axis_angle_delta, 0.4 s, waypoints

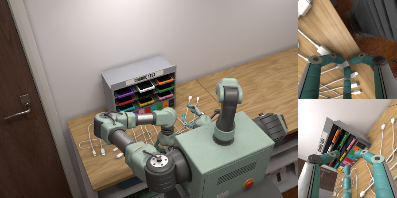R 462 -141 139, 99 14 -1, -1 0 -100, 44, tips 0 -30 146, 26 15 147, -26 15 147. L 379 18 1, 0 0 -100, -100 6 0, 19, tips 0 17 132, 15 -9 133, -16 -9 132. Base. Camera -544 495 1253, 69 -30 -66, -42 -91 -3

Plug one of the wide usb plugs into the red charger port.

right position: 0.0 0.0 0.0; gripper: 4.4; index: 0.0 0.0 0.0; middle: 0.0 0.0 0.0
left position: 0.0 0.0 -0.2; rotation: -0.47 0.86 0.17 0.3; gripper: 0.3; thumb: 0.0 -0.4 -0.3; index: -0.9 0.5 -0.5; middle: 0.8 0.5 -0.4
base: 0.0 0.0 0.0
